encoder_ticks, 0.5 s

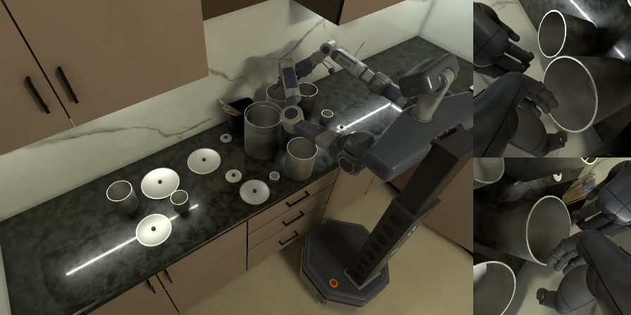R joints 9 82 -48 38 62 -74 -76, 733 -104 269, 48 -27 -84, 12 96 -24, 35, tips 15 22 125, 21 72 125, 4 72 125, -12 72 122, -27 74 109. L joints 6 89 -70 37 78 -65 -67, 732 51 270, 47 28 -83, -15 96 24, 35, tips 15 -22 125, 21 -72 126, 4 -72 125, -13 -72 122, -27 -74 109. Torso joints 625. Base. Camera -315 959 1321, 55 -33 -77, -54 -84 -2
2148,2984,1496,2485,2753,1211,1185,35,15,22,125,21,72,125,4,72,125,-12,72,122,-27,74,109,2115,3058,1254,2464,2935,1309,1289,35,15,-22,125,21,-72,126,4,-72,125,-13,-72,122,-27,-74,109,625,0,0,2048

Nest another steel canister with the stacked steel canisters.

2061,2991,1500,2345,2740,1294,1150,35,15,22,125,21,72,125,4,72,125,-12,72,122,-27,74,109,2104,3030,1281,2358,2949,1340,1166,35,15,-22,125,21,-72,126,4,-72,125,-13,-72,122,-27,-74,109,625,0,0,2048
